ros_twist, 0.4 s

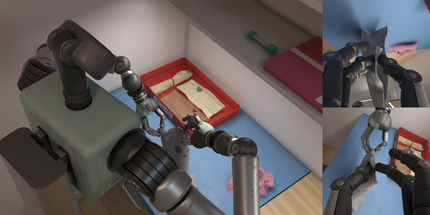R 409 -75 313, 13 84 -52, 92 8 37, 0, tips 0 -11 146, 23 30 147, 0 5 143, -23 30 147. L 438 79 161, 1 -67 -74, 96 -21 20, 0, tips 0 11 145, 23 -19 146, 0 -7 145, -23 -19 147. Base. Camera -284 -606 1349, 50 47 -73, 69 -73 1

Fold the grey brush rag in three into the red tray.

right_twist: {linear: {x: 0.053, y: -0.051, z: 0.038}, angular: {x: -0.01, y: -0.17, z: -0.11}}
right_gripper: {position: 0.000}
right_thumb: {thumb_x: 0.000, thumb_y: 0.000, thumb_z: 0.000}
right_index: {index_x: 0.000, index_y: 0.000, index_z: 0.000}
right_middle: {middle_x: 0.000, middle_y: 0.000, middle_z: 0.000}
right_ring: {ring_x: 0.000, ring_y: 0.000, ring_z: 0.000}
left_twist: {linear: {x: 0.059, y: -0.007, z: 0.092}, angular: {x: 0.07, y: -0.28, z: 0.22}}
left_gripper: {position: 0.000}
left_thumb: {thumb_x: 0.000, thumb_y: 0.000, thumb_z: 0.000}
left_index: {index_x: 0.000, index_y: 0.000, index_z: 0.000}
left_middle: {middle_x: 0.000, middle_y: 0.000, middle_z: 0.000}
left_ring: {ring_x: 0.000, ring_y: 0.000, ring_z: 0.000}
cmd_vel: {linear: {x: 0.000, y: 0.000}, angular: {z: 0.000}}
